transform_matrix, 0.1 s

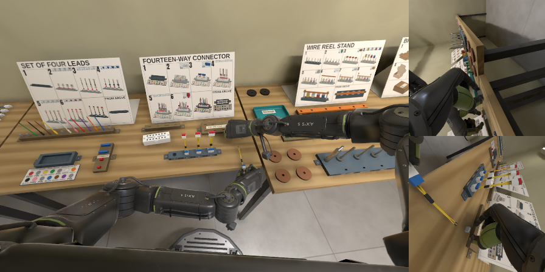R 558 -97 835, 57 6 -82, -10 99 -1, 11, tips 15 28 125, 15 66 126, 7 43 74, -10 41 66, -21 39 60. L 384 -143 827, 84 7 -54, -10 99 -3, 2, tips 16 -35 124, 16 -58 125, 7 -45 63, -11 -43 56, -22 -42 51. Base. Head 3 53. Camera 98 2 1420, 60 3 -80, 5 -100 0
right matrix: -0.813 -0.103 0.573 0.558 -0.087 0.995 0.055 -0.097 -0.575 -0.005 -0.818 0.835; gripper: 0.011; thumb: 0.015 0.028 0.125; index: 0.015 0.066 0.126; middle: 0.007 0.043 0.074; ring: -0.010 0.041 0.066; little: -0.021 0.039 0.060
left matrix: -0.536 -0.103 0.838 0.384 -0.083 0.994 0.069 -0.143 -0.840 -0.032 -0.541 0.827; gripper: 0.002; thumb: 0.016 -0.035 0.124; index: 0.016 -0.058 0.125; middle: 0.007 -0.045 0.063; ring: -0.011 -0.043 0.056; little: -0.022 -0.042 0.051
base: 0.000 0.000 0.000
head: 0.051 0.919

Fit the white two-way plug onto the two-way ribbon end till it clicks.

right matrix: -0.812 -0.103 0.574 0.560 -0.087 0.995 0.056 -0.097 -0.577 -0.005 -0.817 0.825; thumb: 0.015 0.029 0.124; index: 0.016 0.066 0.126; middle: 0.006 0.043 0.074; ring: -0.010 0.041 0.065; little: -0.021 0.039 0.059
left matrix: -0.535 -0.103 0.838 0.384 -0.083 0.994 0.069 -0.143 -0.841 -0.032 -0.541 0.827; gripper: 0.000; thumb: 0.017 -0.044 0.121; index: 0.017 -0.049 0.122; little: -0.021 -0.042 0.052
